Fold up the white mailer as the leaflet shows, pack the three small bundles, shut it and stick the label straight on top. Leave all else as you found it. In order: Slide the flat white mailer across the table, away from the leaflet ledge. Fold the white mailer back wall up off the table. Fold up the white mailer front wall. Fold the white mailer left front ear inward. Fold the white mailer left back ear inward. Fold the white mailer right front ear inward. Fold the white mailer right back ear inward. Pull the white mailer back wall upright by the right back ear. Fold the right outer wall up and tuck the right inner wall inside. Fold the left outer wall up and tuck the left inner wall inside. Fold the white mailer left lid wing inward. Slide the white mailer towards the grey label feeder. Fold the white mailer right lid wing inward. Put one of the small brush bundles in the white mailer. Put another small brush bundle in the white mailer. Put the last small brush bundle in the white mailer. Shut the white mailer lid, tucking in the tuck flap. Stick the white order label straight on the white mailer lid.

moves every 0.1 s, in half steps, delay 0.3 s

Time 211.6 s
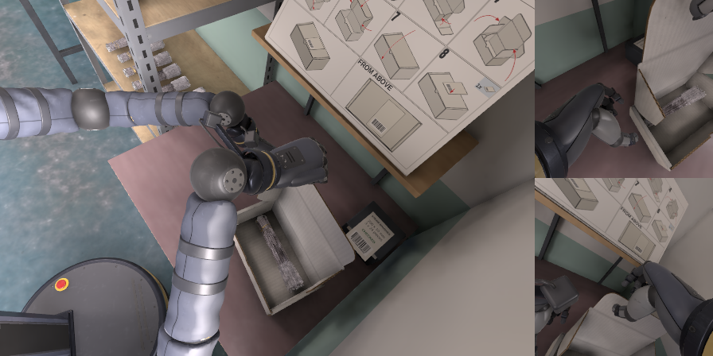C561 R534615319540590519581456539025t515519625i515575625m506543575r490540566l479539559e481622231 L521660331498585447405482474045t515494624i515412625m507456574r490460566l479461559e420634360

R498498498
R496498499
R498498498
hold
hold
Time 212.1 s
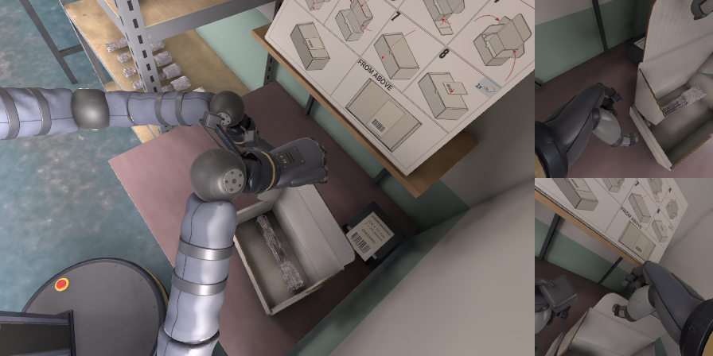C561 R534615319540590519581456539025t515519625i515575625m506543575r490540566l479539559e481622231 L520660331498585447405482474045t515494624i515412625m507456574r490460566l479461559e420634361

R495514497498498502500t500502500i500498500 L509510478500498500500
R493530493497498505500t500506499i500495499m500500499r500500499 L514522457
R488530490t502518496i502483497m500500497r500500498l500500498 L510528458
R477522485499498504500t500504499i500497499m500500499r500501500l500499500 L502526471500498500500
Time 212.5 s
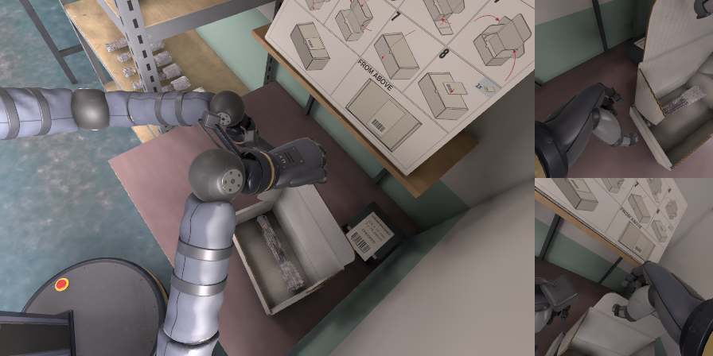C561 R533616319539590519581457540025t515519625i515575625m506543575r490540566l479539559e481623230 L521661330499585447405482473045t515494624i515412625m507456574r490460566l479461559e421634360

R456514479499498504500t501514497i501487497m500500499r500501498l500500499 L496520486
R437510471497500505500t499492502i499506502m500500502r500500501l500500501e494522477 L495516495
R425514463497500507500i499506502e492526475
R418524456497500507500i498510502e487534472 L497514494
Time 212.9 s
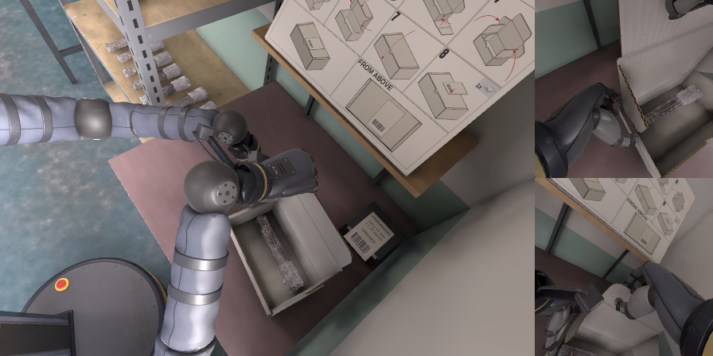C561 R530621316536591518582459541010t516530623i516566624m506543573r490540565l479539559e480626228 L522666323499585447406482472046t516496624i515412625m507456574r490460566l479461559e422637356

R418536456
R420544458i500501500 Lt496498500
R423554462498500502500i500498500
R430564465i500496500 Lt495497500
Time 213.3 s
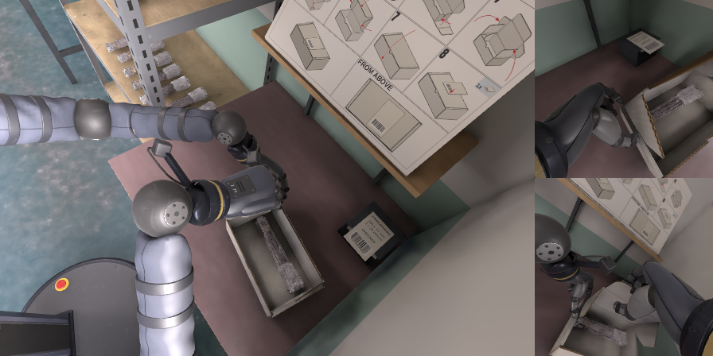C561 R512624308534593517583462542020t515523624i514574626m506543574r491540566l479539559e478632222 L522666323499584446406481473047t518496624i515412625m507456574r490460566l479461559e422637356

R440576469i500495499e465544455 Lt495497501
R452584475502500498500t500504500i501496499e464542449 Lt494497501
R467588483504500489500t500505500e458540442
R482592491509500480500i500499500e456536440 Lt494496500
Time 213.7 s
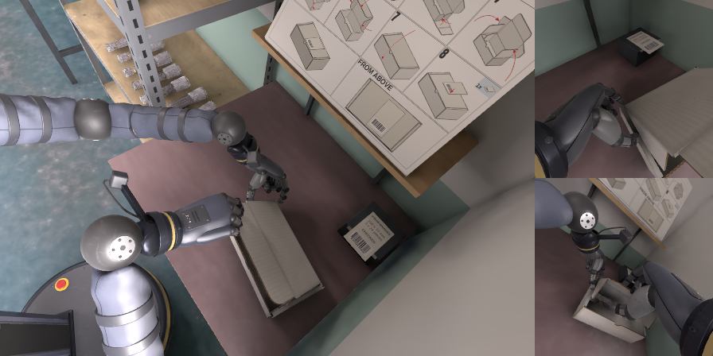C561 R495639298533593517583463542021t515523624i514574626m506543574r491540566l479539559e469645211 L522666323499584446406481473046t517496624i515412625m507456574r490460566l479461559e422637356

R496592499512500476500t500504500e459530444 Lt494496500
R504594501513500478500t500504500e462526453
R504596499508500487500t500504500e464520467 Lt496495499
R500598498t500504500e470516478
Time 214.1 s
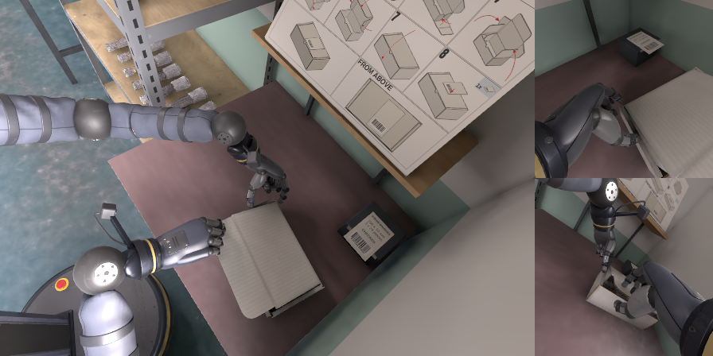C561 R490656296543588521578452539016t515527624i515573625m506543574r491540566l479539559e462652202 L522666323499584446406481473046t515496625i515412625m507456574r490460566l479461559e422637356

R500582498498500500500t500500499i501498500
R508576499t502514496i504477497m500500498r500500499l500500499
R514552502t503526489i507459491m500500497r500500497l500500497 Lt499498500
R516544501t504533483i508451484m500500497l501500497
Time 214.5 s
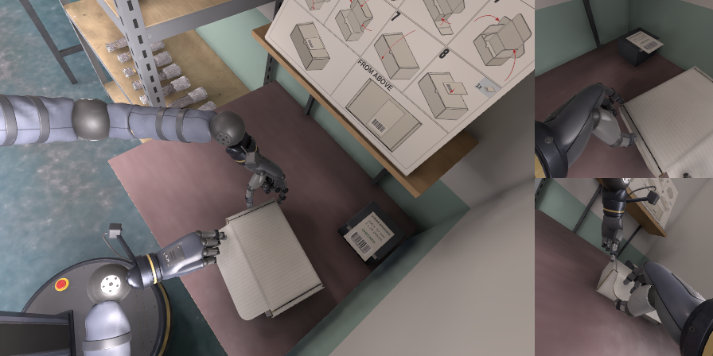C561 R489672296553581527572441536018t515531625i513585625m506543574r491540566l479539559e455656194 L521666323499585447406481473043t513493624i515412625m507456574r490460566l479461559e421637356

Rt503524487i504472487m500500497r500500497 Lt500498501
Ri503480490m500500497r500500497l501501498
Rm500500497l500500498 Lt500494501
Rt503521488m500500497r499500497l500500498
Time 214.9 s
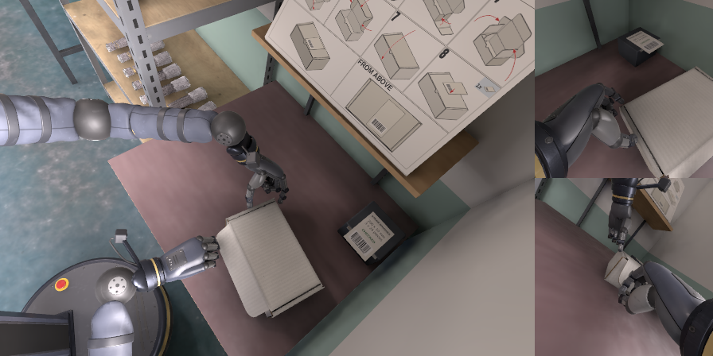C561 R489680296552582526573442537000t516547619i518555621m506543571r491540563l479539557e452658193 L522666323498584446406481473047t514497624i515412625m507456574r490460566l479461559e421637356

Rt504522488i505478489m500500497r499500497l500500498 Lt502498500
Rt499490505i499508504m500500506r500500506l500500505 Lt502500500
hold
Rt499492504i499507504 Lt502501500i500502501
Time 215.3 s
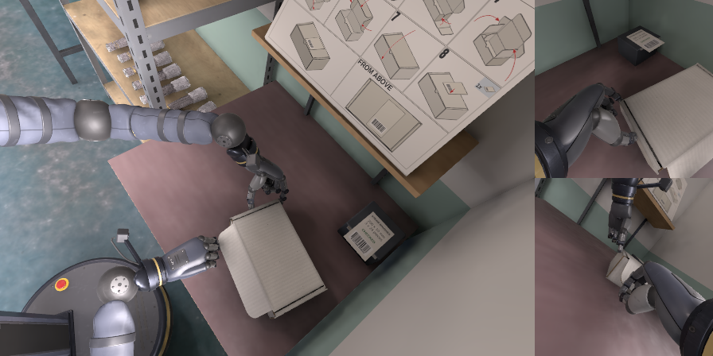C561 R490680296551582525574443537000t516547619i517556622m506543567r490540560l479539554e453658193 L522667323499585447406481473043t513492625i515411625m507456574r490460566l479461559e421638356

Rt500498501i500503502 Lt503502500i500504501
Rt500501500i500501501 Li500505501
Rt500502500i500498501 Lt503503500i500506500
Lt501496500
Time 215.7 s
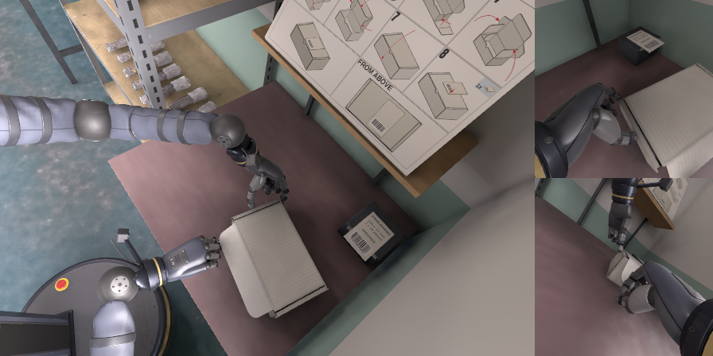C561 R490680296551583525574444537000t515538624i516559625m506543574r490540566l479539559e453658193 L522667323499585447406482472044t514492624i515409625m507456574r490460566l479461559e421638356

Rt500502501i500497501 Lt500489500i500511501m500500498r500500498l500499498
Ri500496500 Lt501484499i501515500m500500497r500500497l501500497
Rt501507497i502490496r500500499 Lt501491500i501510501m500500497r500500497l501500497
R502494502t503523490i505476489m500500497r500500497l500500498 Lt501497500i501505500m500500497r500500497l501500497
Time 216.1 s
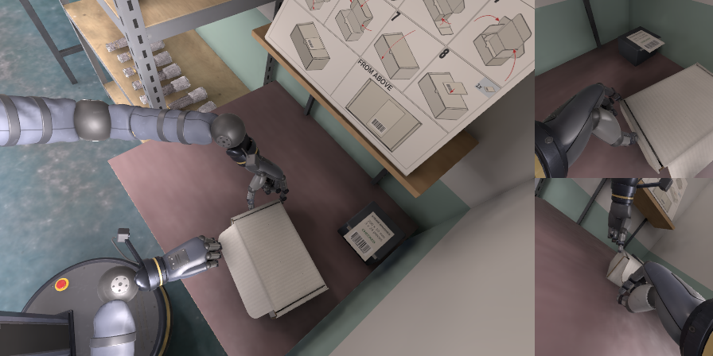C561 R490680296551583525574444537000t515540624i516556626m506543574r490540566l479539559e453658193 L522667323499585447406482472044t515492624i515411625m507456574r490460566l479461559e421638356

R508460501t502517493i503485493l501500497 Lt501502500i500502500m500500497r500500497
R516422501t501507498i501496499m500500497r500500497e530482507 Lt501503500i500501499m500500497l500499498
R532414511t501504499i499500500m500500497r500500497l501500498e539476518 Lt501504500i500501500r500499499
R546428521500500500500t501504498i498500500m500500497r500500497l500500498e541476528 Lt501504500i500503500m500500501r500498500l500499501
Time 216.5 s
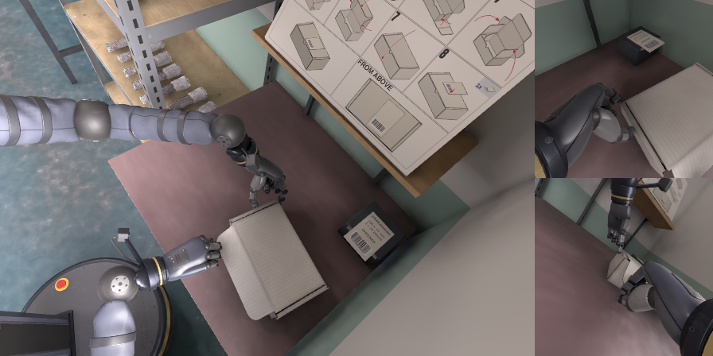C561 R490679296550583525574444537000t514541624i517549625m506544572r491540564l479539558e453658193 L522668323499585447406482472031t515482624i516415626m507456570r490460562l479461556e421638356

R553452526t501504498m500500497l500500498 Lt500503500i500505500r500499501l500500502
R555474528i501500500r499501499l500501499 Lt500509500i500504500m499500506r500500502
R557490527 Li501505500l500500502
R546498521500500502500r499502500 Lm500500504r500500502l500500502
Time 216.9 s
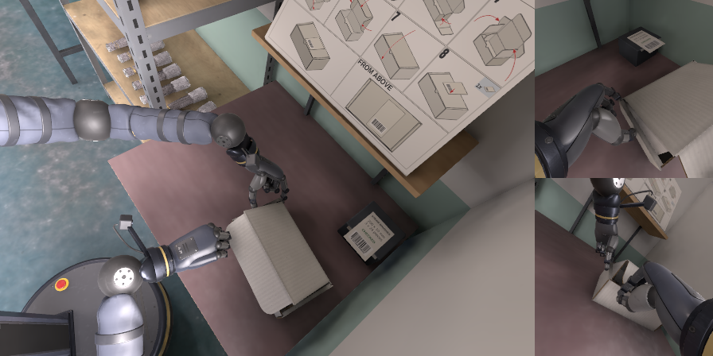C561 R497663299551582525574443537000t514539624i517550625m506544568r491540561l479540555e460653197 L522667323500585447406482472039t515486624i515408625m507456568r491459561l479460555e421638356

R524498510m500500501r500501500 Li501507501r500500502
Li500507501l500500502
Li500507501r499500502
L500500500500500500500i500507501l500501501
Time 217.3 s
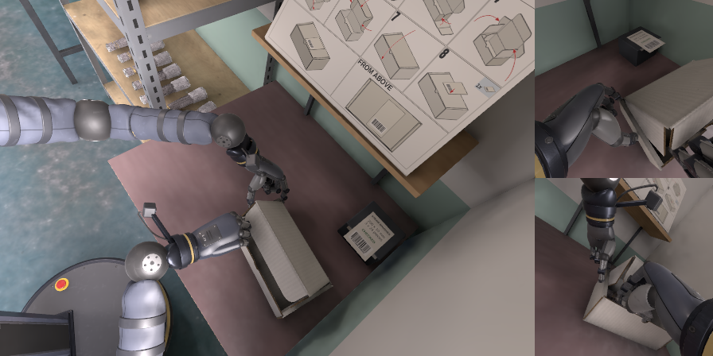C561 R507661304550583525574444537000t514539624i518550625m506544567r490541560l479541555e464651202 L522668323499585447406482472046t515494624i515408625m506456574r491460563l479460557e421638356

Rt500503499
Lr500500501
hold
Li500505500
